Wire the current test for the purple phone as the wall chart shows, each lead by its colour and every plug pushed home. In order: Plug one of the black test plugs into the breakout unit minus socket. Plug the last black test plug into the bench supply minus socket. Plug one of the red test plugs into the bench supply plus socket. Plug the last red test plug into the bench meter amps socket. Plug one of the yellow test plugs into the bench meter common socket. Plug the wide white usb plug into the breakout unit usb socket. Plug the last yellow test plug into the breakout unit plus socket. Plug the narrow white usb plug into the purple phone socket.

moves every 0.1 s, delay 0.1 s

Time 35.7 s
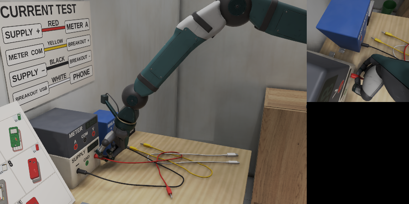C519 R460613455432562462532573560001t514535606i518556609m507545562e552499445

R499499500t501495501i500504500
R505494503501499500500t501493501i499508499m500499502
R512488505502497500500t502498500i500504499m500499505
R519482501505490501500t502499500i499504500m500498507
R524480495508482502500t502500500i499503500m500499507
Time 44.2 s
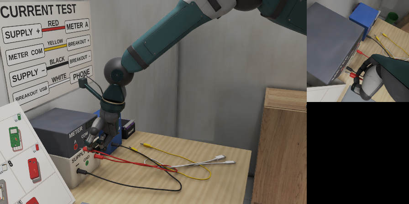C519 R459594431450570449527568568001t517535607i518556609m507545563e555490434

hold
R498500500499506498500
R496500500497511497500
R497500500498508498500
hold
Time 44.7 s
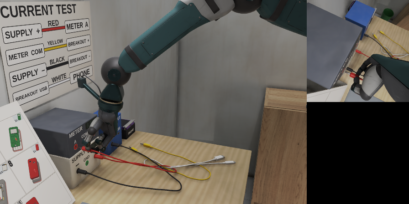C519 R458594432447571453535569563001t517534607i518556609m507545563e554491434

hold
Rt503518489i504483487
hold
R499500501
R498500501500500499500
R498500501
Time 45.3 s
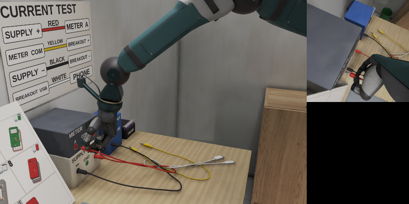C519 R458594432447571453536569563001t517534607i519556609m507545563e554492434

R499500501
R498500501
R497500501
R496500501
R496499502
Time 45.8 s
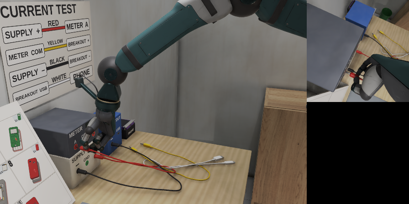C519 R457594432448571453537569563001t517534607i519556609m507545563e553493435

R496499502
R495500502
R494500502
R495500502
R494499502
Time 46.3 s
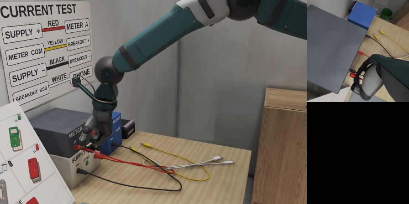C519 R455594433448571453537568563001t517535607i519556609m507545563e552495435

R493500503
R493500503
R492499503
R492500503
R492500503
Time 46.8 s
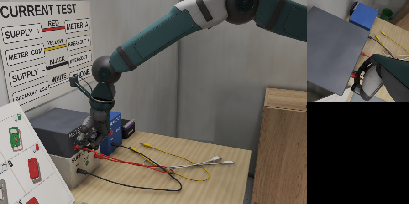C519 R453594434448571453537568563001t516535606i519556609m507545563e551498435

hold
Rt507518490
hold
hold
R496500501t504509496i502490494
R497500501t499500500i500499500
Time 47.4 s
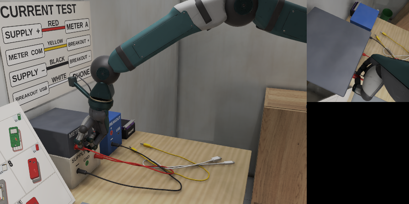C519 R452594434448571453537568563001t514535606i519556609m507545563e551499435

R498500500t500498500i500502500
R500499500t500495501i499505500
R507494503t502492501i499509499m500499503
R514488505501498501500t503498500i500504499m500499505
R523486499502493504500t503499499i500504499m500500506
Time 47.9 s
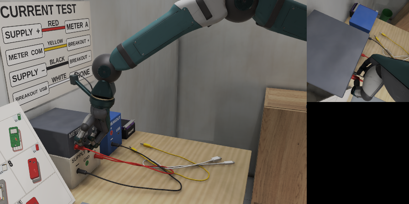C519 R454592435447571453536568563010t514529607i518563609m507544565e552496436

R532488491503487507500m500500506
R538490483504483508500m499500505
R540491479505480509500t501499500i500501500m499499504
R538491477506479510500
R536491475506479510500i500501500m500500502
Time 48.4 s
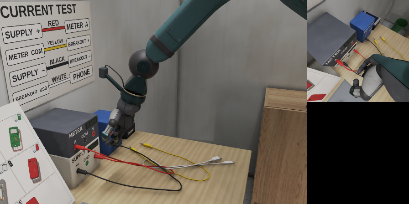C519 R472586427452567444506566575011t517529606i518565608m506543573e564476434

R533490472507479510500
R530490471507480510500t500499500
R528489469507480510500
R526488468507480510500t500499500i499501499
R525488467507480510500
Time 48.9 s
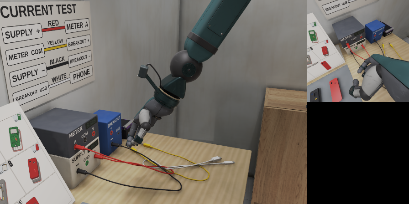C519 R490580412462567436463552577012t517528606i518566608m506544574e576463429

R525489467508480510500t500499500i500502500
R526489467508480510500
R526488467507481511500t500499500i500501500
R526488467507481511500
R525489467508481511500t500499500
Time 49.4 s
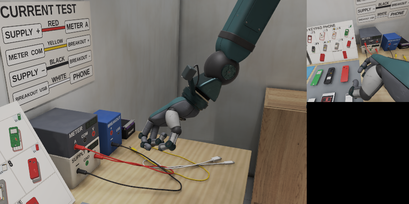C519 R504574395473571435428530562014t517526606i518568608m506544574e586456423

R525489467508481512500i500501500
R525488467507481512500t500499500
R524489470507483511500
R521491473506485510500
R518493477504488509500
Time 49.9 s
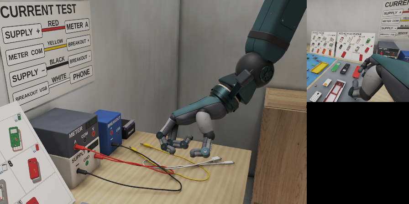C519 R517568379479575438407504536016t517525606i517569607m506544574e595452419

R514494481503490507500
R508496489502494504500
R504499495
hold
hold
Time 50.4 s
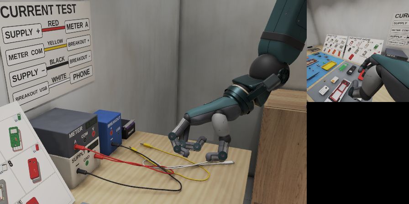C519 R522566373480576439403494524016t517525606i517569607m506544574e598451418

R500500500
hold
B500500498
B499500494
B498500487
B497500480
B496500473
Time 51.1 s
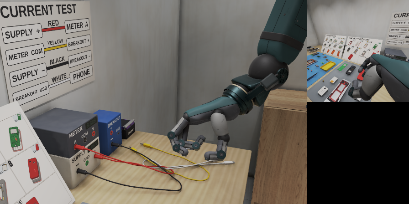C519 R521566375479576439404494526016t517525606i517569607m506544574e598451418

R500500501 B495500467
B495500461
B494500455
B493500449
B492500444
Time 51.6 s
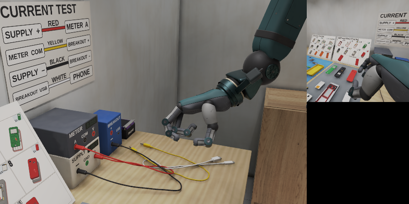C519 R518566391470576443408494539016t517525606i517569607m506544574e600451423

R500500501 B491500439
B490501435
B490501431
B490501428
B489501424
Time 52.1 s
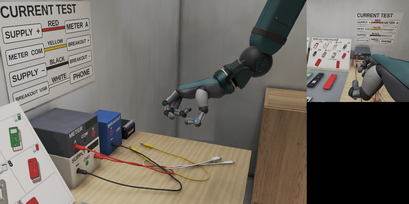C519 R517566420458576451420494560016t517525606i517569607m506544574e604451432

B488501421
R500499501500500500500 B488501420
B488501419
B488501417
B488501417
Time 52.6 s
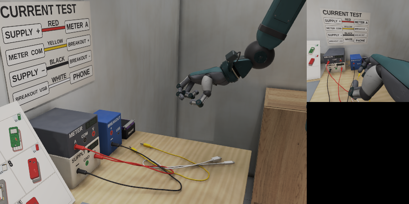C519 R526566455445576466442494581016t517525606i517569607m506544574e613451440

R501500500 B488501417
B488501418
B489501419
B489501421
B489501423
